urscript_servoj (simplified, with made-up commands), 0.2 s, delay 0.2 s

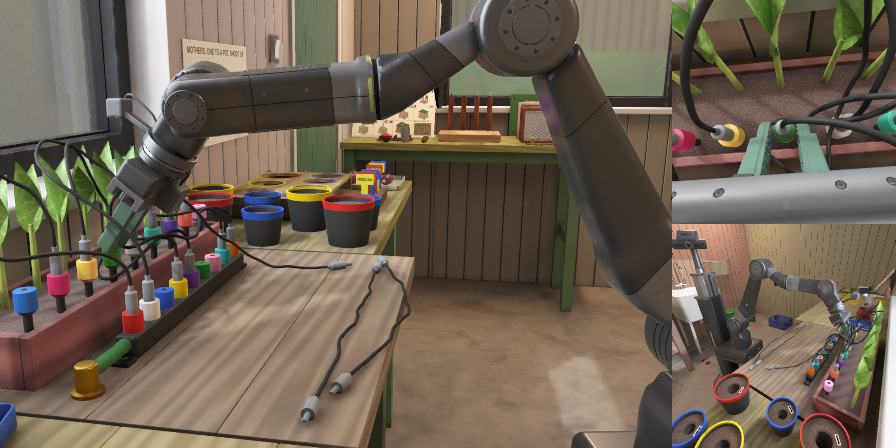R joints 3 41 54 -8 50 13, 787 -124 109, 57 -13 -81, -22 -98 0, 24. Torso joints 227. Base. Camera 522 716 314, -2 -98 -22, -100 2 0
servoj([0.0506, 0.7217, 0.9355, -0.1351, 0.8669, 0.2266])
rq_move(199)
set_torso([0.227])
set_base([0.000, 0.000, 0.0000])

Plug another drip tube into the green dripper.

servoj([0.0440, 0.6440, 0.9680, -0.1354, 0.9047, 0.2281])
set_base([0.000, 0.000, -0.0003])
